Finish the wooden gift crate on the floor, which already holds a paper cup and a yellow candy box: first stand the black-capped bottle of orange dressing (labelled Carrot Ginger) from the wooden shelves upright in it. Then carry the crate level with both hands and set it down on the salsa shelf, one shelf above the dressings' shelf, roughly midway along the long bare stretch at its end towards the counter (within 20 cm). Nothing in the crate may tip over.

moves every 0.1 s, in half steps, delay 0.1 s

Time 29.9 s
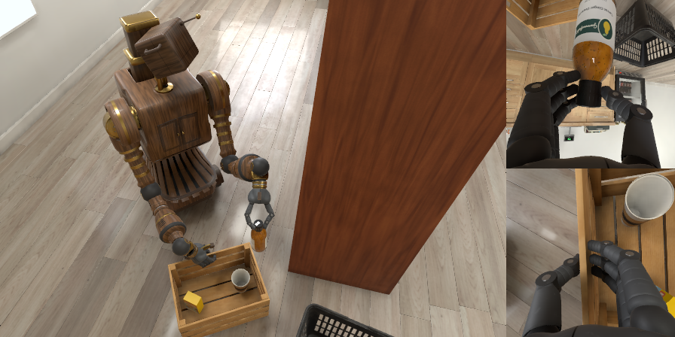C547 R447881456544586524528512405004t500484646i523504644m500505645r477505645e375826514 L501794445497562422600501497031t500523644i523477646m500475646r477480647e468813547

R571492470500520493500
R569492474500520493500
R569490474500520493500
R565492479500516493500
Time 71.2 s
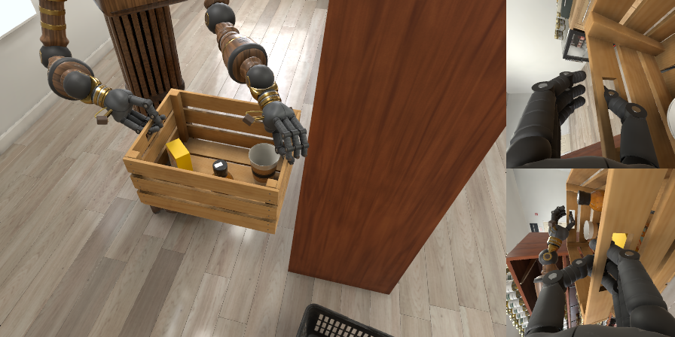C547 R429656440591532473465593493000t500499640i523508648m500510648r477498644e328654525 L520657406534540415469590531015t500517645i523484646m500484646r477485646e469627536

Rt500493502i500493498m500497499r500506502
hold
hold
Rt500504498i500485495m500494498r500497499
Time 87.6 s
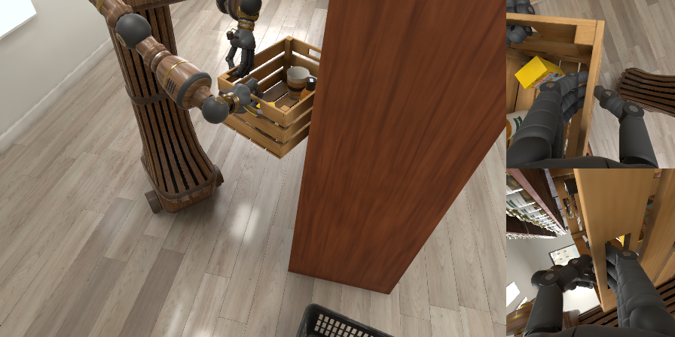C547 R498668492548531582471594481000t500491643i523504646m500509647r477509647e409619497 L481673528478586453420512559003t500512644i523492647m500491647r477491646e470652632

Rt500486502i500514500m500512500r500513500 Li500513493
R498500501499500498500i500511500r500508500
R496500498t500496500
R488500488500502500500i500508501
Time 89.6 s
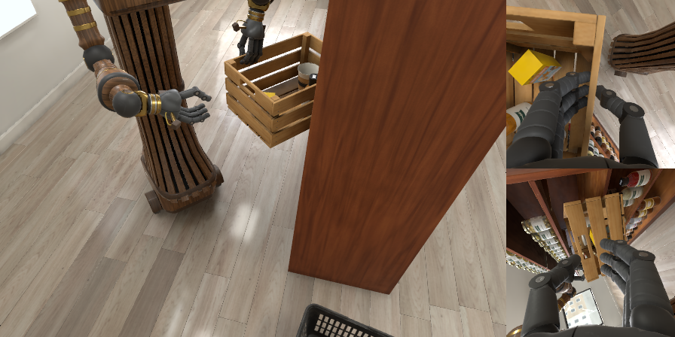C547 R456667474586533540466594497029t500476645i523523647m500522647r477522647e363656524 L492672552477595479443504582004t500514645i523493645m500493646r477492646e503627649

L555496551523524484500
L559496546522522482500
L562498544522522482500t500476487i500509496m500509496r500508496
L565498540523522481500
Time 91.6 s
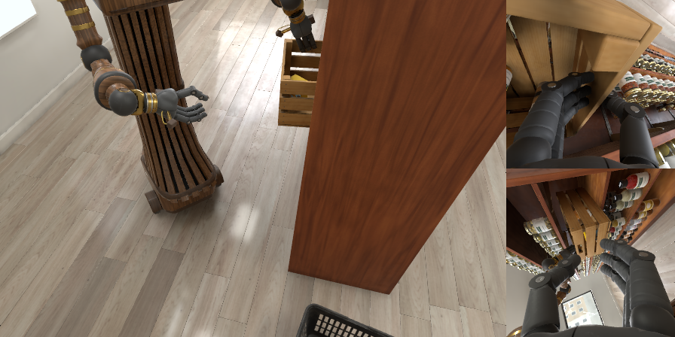C547 R455667474586533539466594497029t500476645i523523647m500522647r477522647e362656524 L553673576540588526493475596004t500516646i523496645m500494645r477492646e513621645

hold
hold
L511506498
Lt500474486i500504499m500505498
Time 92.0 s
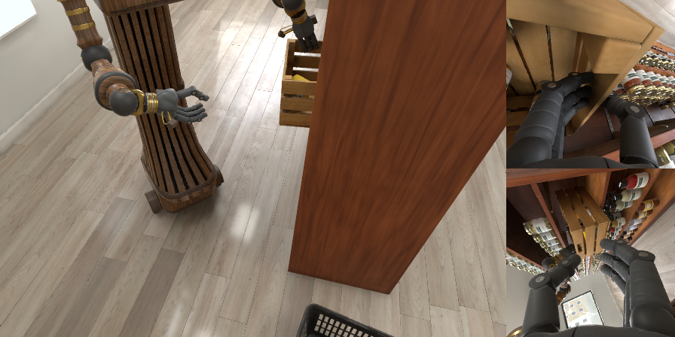C547 R455667474586533539466594497029t500476645i523523647m500522647r477522647e362656524 L554673576542587526494475597004t500516646i523496644m500494645r477492646e513621644

hold
R502502499500502500500
R503504498
hold
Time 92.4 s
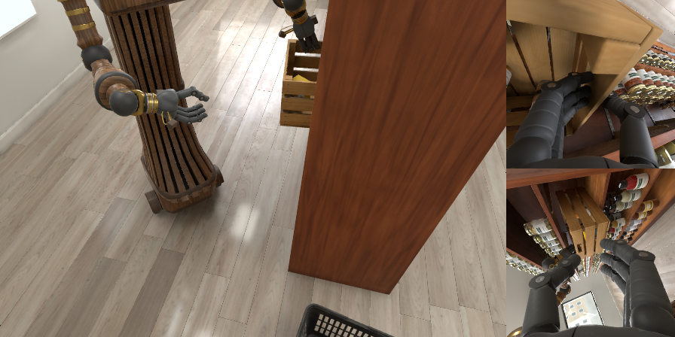C547 R456668473586533538466594497029t500476645i523523647m500522647r477522647e362656525 L555673575542587525494475597004t500516645i523495645m500494645r477492646e513621644

R502500496
hold
hold
L502504503t500481492i500504499m500505499r500507498
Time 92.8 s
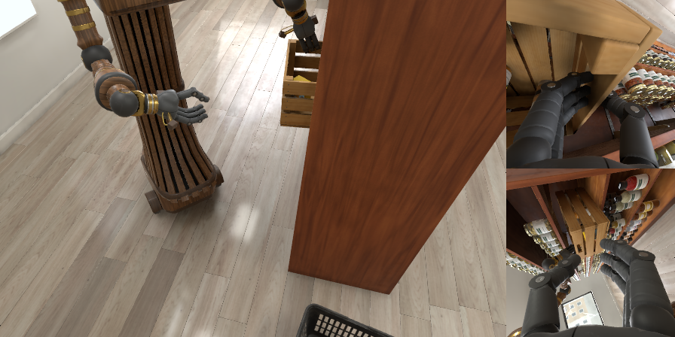C547 R456668473586533538466594497029t500476645i523523647m500522647r477522647e362656524 L555673575542587525494475597004t500515645i523495645m500493645r477491646e513621644

L502500503t500494498i500501500m500501500r500502500
Lt500501500i500499500m500499500r500499500
L500500504t500502500i500498500m500498500r500498500
L497492507501500494500t500503500i500497500m500497500r500497500
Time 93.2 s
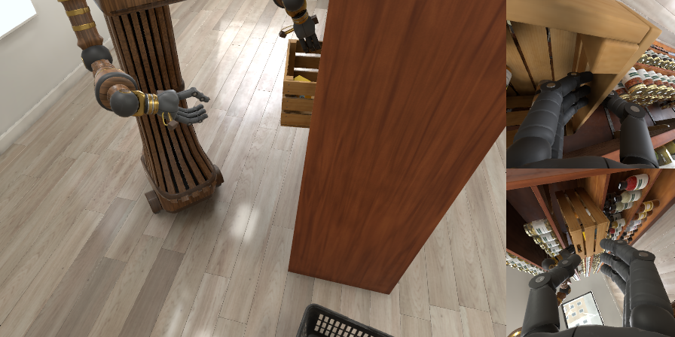C547 R456668473586533538466594497029t500476645i523523647m500522647r477522647e362656524 L555673575542587526494475597008t500518646i523494645m500492646r477490646e513621644

L493482507499502491500t500504499i500494500m500494500r500495500
L485470507496504486500t500510499i500488500m500485500r500488500
L479464504494506483500t500507499i500484501r500488500
L472464501494510478500i500488501m500490501r500491500
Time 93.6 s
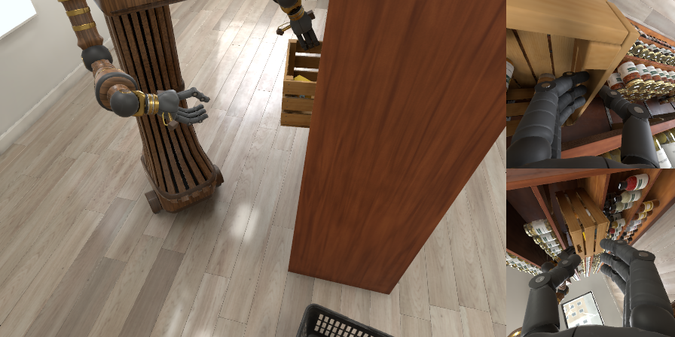C547 R456668473586533538466594497029t500476645i523523647m500522647r477522647e362656524 L553668576550584523494477597021t500523645i523486645m500484646r477483646e515616647

L471464499493512474500
L475468497493514469500i500497500
L480474494492514468500
L482480497492510468500i500499500
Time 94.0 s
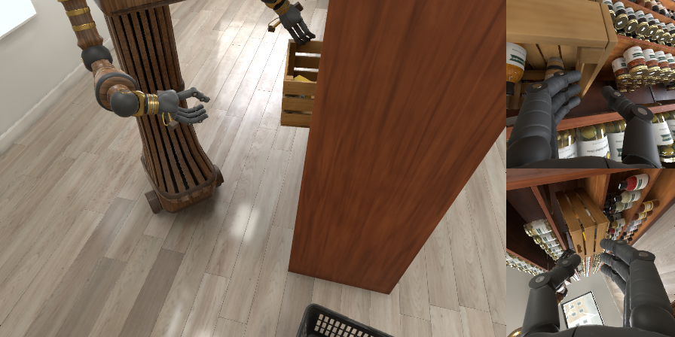C547 R456668473586533538466594497029t500476645i523523647m500522647r477522647e362656524 L547660575571570511500484599031t500526645i523477646m500477647r477477646e511614654

L481484500492506468500
L477488500492504468500
L473490502491504466500
L466494502492504468500
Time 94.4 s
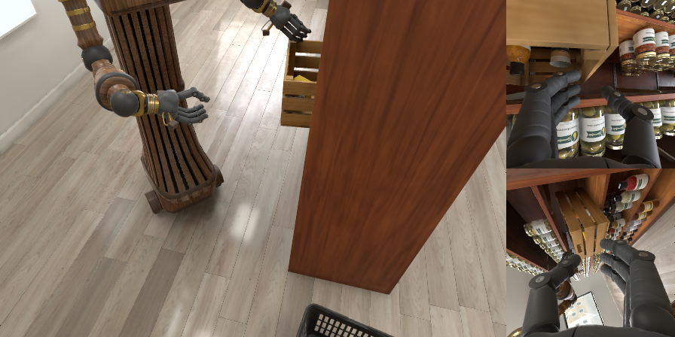C547 R456668473586533538466594497029t500476645i523523647m500522647r477522647e362656524 L543657575586551504501491600032t500526645i523476646m500477647r477477646e486632658

L461496498492506468500
L458498493490510469500
L452500487487516471500
L451504485486520473500
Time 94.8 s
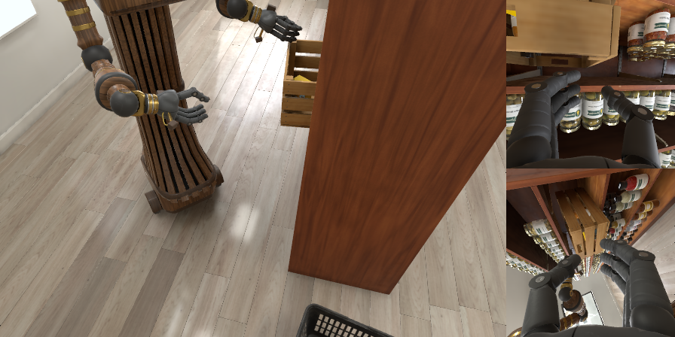C547 R456668473586533538466594497029t500476645i523523647m500522647r477522647e362656524 L534656573595530494507499600032t500526645i523476646m500477647r477477646e450640657

R501500502 L453510484488522477500
L457524487492524484500
L463536490495524489500
L474546492500520496500
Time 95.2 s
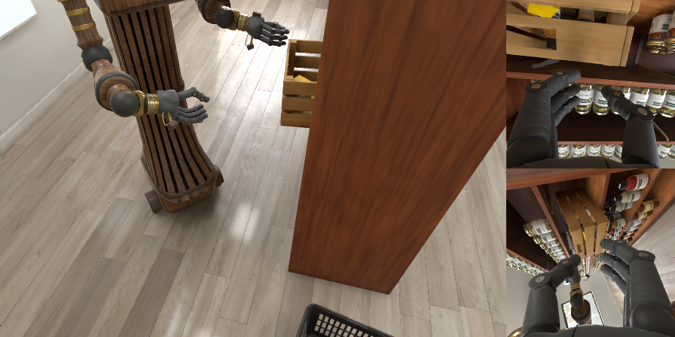C547 R456668473586533538466594497029t500476645i523523647m500522647r477522647e362656525 L524660569596517476523503597032t500526645i523476646m500477647r477476646e430636659

L483552492502516503500
L489554490501512509500
L493552488498510513500
L495540489498506513500
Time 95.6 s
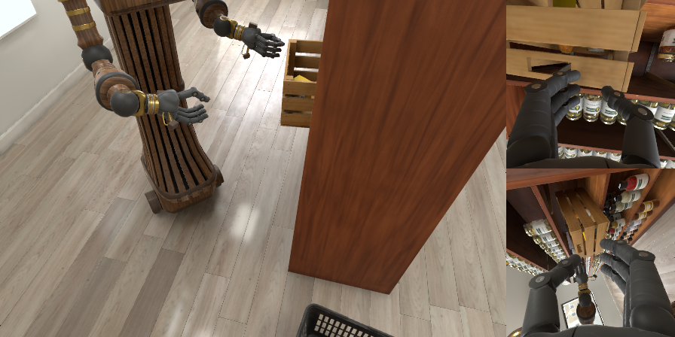C547 R456668473586533538466594497029t500476645i523523647m500522647r477522647e362656525 L521671567592521468532503595032t500526645i523476646m500477647r477476646e429635659

L498528492499504510500
L499516494500502507500
L499506498
hold
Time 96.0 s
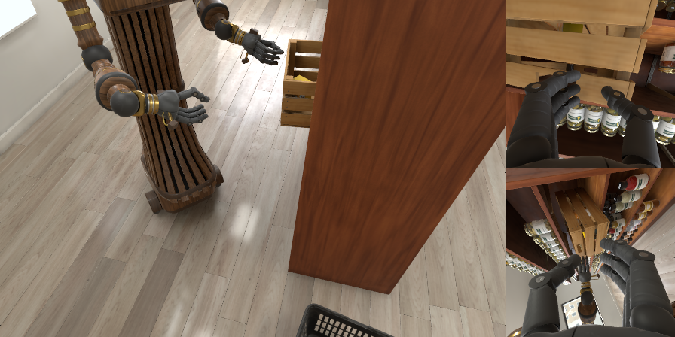C547 R456668473586533538466594497029t500476645i523523647m500522647r477522647e362656525 L520676565590527466534506594032t500526645i523476646m500477647r477476646e430636659

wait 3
L500500500
L501500497
hold
L500500500
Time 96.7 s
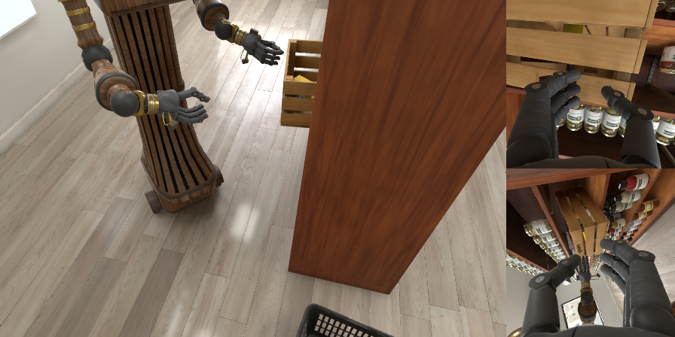C547 R456668473586533538466594497029t500476645i523523647m500522647r477522647e362656525 L520676565590527466534506594032t500526645i523476646m500477647r477476646e430636658

hold
hold
L511500498
L522500498
L532500495500502500500
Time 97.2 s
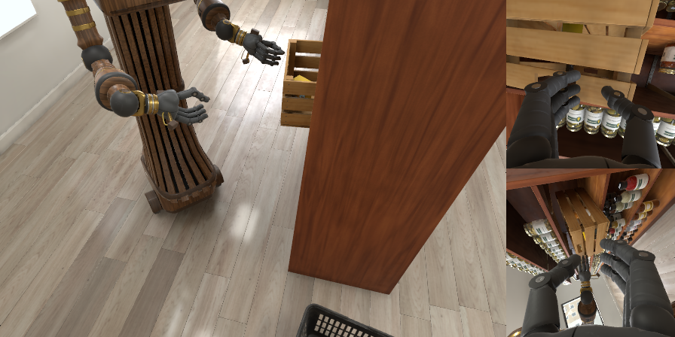C547 R456668473586533538466594497029t500476645i523523647m500522647r477522647e362656525 L522677565590527465534506594032t500526645i523476646m500477647r477476646e432636658

L537500491
L544498484498504501500
L558498476500506500500
L568500473500506500500
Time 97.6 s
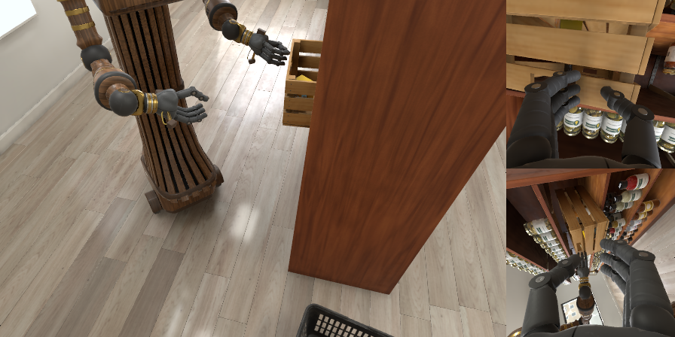C547 R455667473587532538466594497029t500476645i523523647m500522647r477522647e362656525 L530676564590527464535507593030t500524644i523476646m500477647r477476646e446638660

L572502472500508500500t500502502
L570502473500508500500
L569500474500508500500
L569500474500508500500t500502502
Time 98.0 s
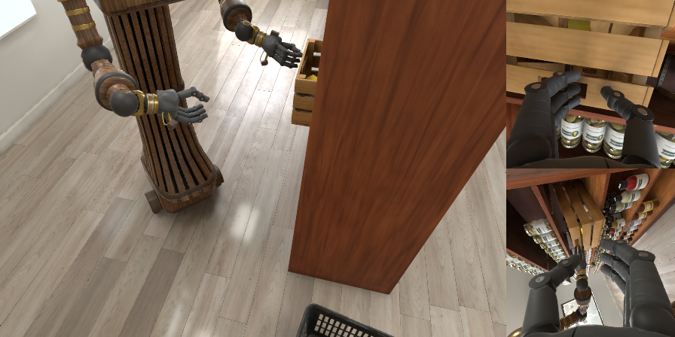C547 R456667473587533538466594497029t500476645i523523647m500522647r477522647e362656525 L541676560588527462538507592031t500525644i523476646m500477647r477477646e459638660

L569500471500508500500t500502502
L568500473500508500500r500499501
L566500474
L558500476500506500500t500500501
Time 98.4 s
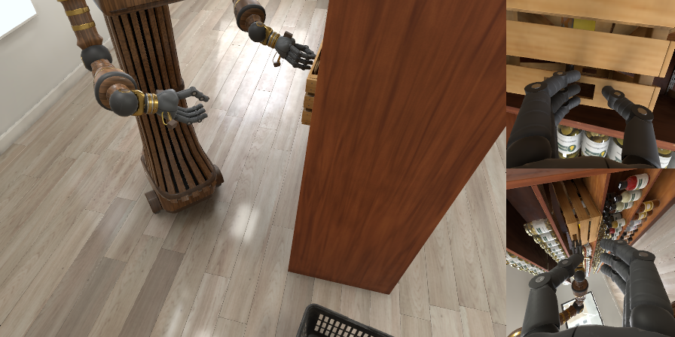C547 R456667473587533538466594497029t500476645i523523647m500522647r477522647e362656525 L555676555587526458542507591033t500527646i523476646m500477647r477478646e477637657

L547502481500506500500r500498501
R502500499 L539502483t500499500r500497501
L533500485501504502500r500496501
L527500486t500498500r500496502
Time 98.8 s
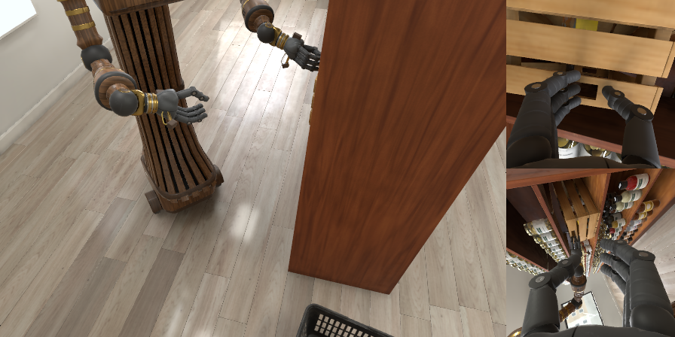C547 R455667473587533538466594497029t500476645i523523647m500522647r477522647e362656525 L561676553586527456544507590033t500527646i523476646m500477647r477478646e482636655

hold
Lt500498500r500495502
hold
Lt500498499r500494502
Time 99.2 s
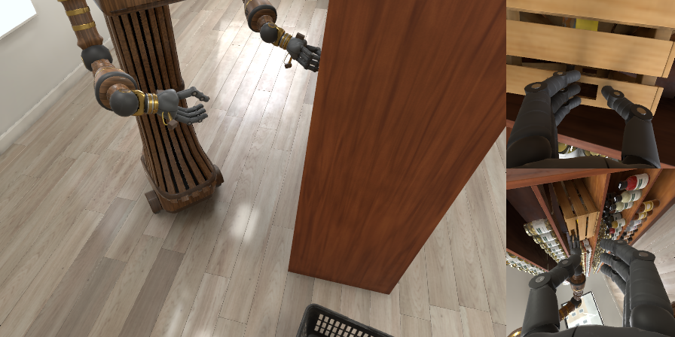C547 R456667473587533538466594497029t500476645i523523647m500522647r477522647e362656525 L563676552586527456544507589032t500526646i523476646m500477647r477478646e484635655

hold
Lr500494502
Lt500500499r500493502
Lt500501500
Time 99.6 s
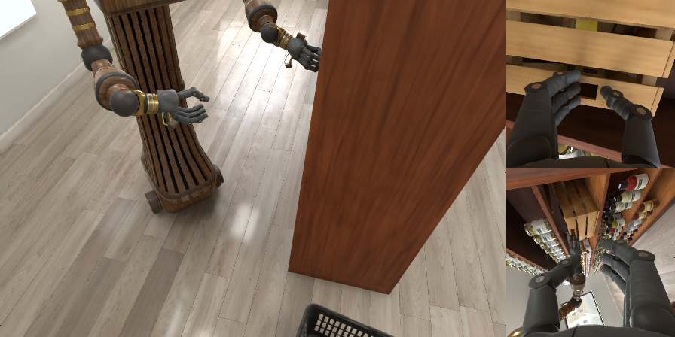C547 R456667473586533538466594497029t500476645i523523647m500522647r477522647e362656525 L563676552585527455545507589030t500524645i523476646m500477647r477477646e484635654

Lr500493502
hold
hold
hold
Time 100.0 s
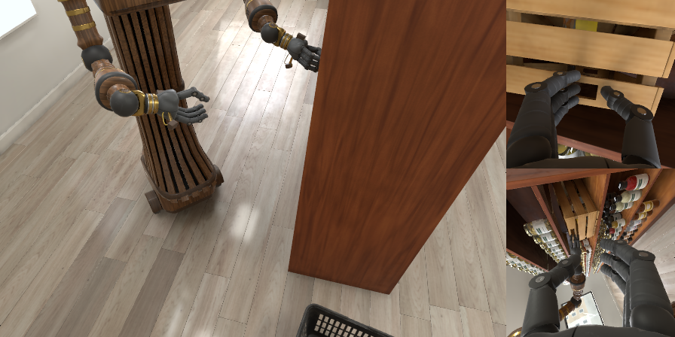C547 R456667473586533538466594497029t500476645i523523647m500522647r477522647e362656525 L563676552585527455545506589031t500525645i523476646m500477647r477474647e484635654

Lr500497501
Lr500498501
hold
Lr500499500
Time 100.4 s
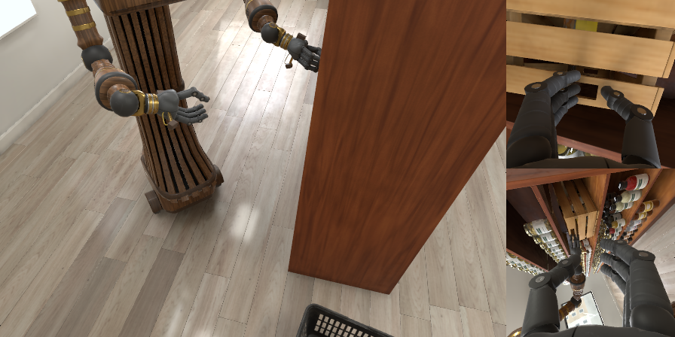C547 R456668473586533538466594497029t500476645i523523647m500522647r477522647e362656525 L563676552585527455545506589031t500525645i523476646m500477647r477473648e484635654

Lr500500499
hold
Lr500501500
Lr500502500
Lr500503500
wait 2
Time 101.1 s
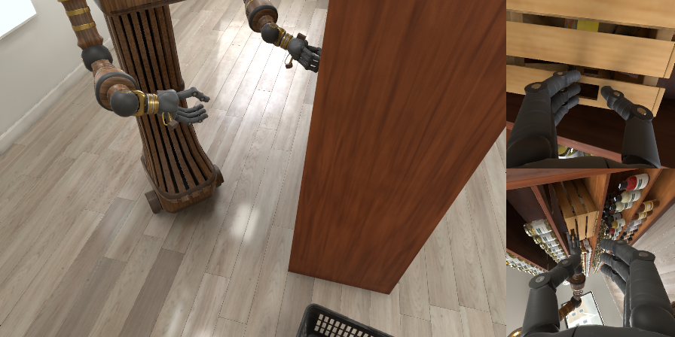C547 R456668473586533538466594497029t500476645i523523647m500522647r477522647e362656525 L563676552585527455545506589031t500525645i523476646m500477647r477475647e484635654

L490500504
L477498509
L463496516
L448496523
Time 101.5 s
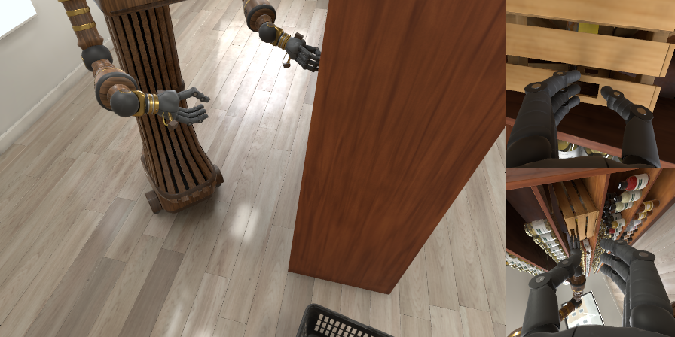C547 R456668473586533538466594497029t500476645i523523647m500522647r477522647e362656525 L560676553585527455545506589031t500525645i523476646m500477647r477476647e483635655

L439494526
L432494527
L434494526
L440494525
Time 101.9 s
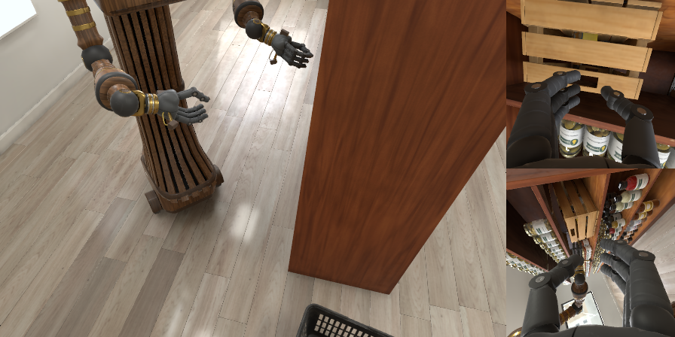C547 R456668473586533538466594497029t500476645i523523647m500522647r477522647e362656525 L546675559585527455545506589031t500525645i523476646m500477647r477476647e474633662

L453496519
L466498514
L482500509
hold
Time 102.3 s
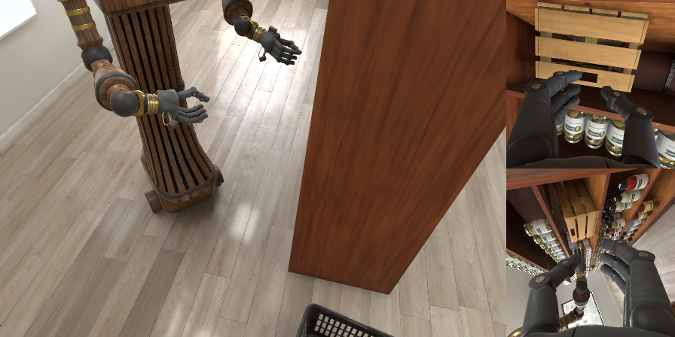C547 R456668473586533538466594497029t500476645i523523647m500522647r477522647e362656525 L536674563585527456545506589031t500525645i523476646m500477647r477476647e463632666

L500500500
hold
hold
hold
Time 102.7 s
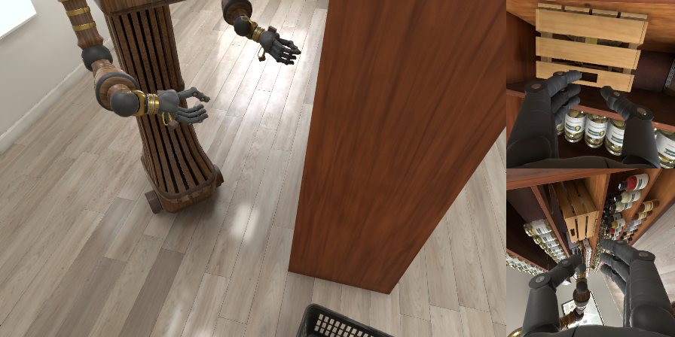C547 R456668473586533538466594497029t500476645i523523647m500522647r477522647e362656525 L536675563585527455545506589031t500525645i523476646m500477647r477476647e463631666

hold
hold
hold
hold
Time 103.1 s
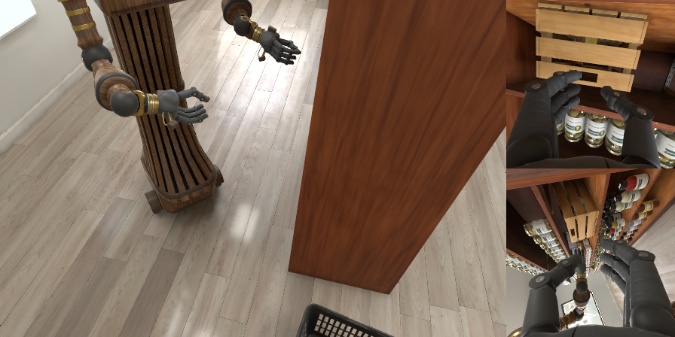C547 R456668473586533538466594497029t500476645i523523647m500522647r477522647e362656525 L536675563585527455545506589031t500525645i523476646m500477647r477476647e463632666

hold
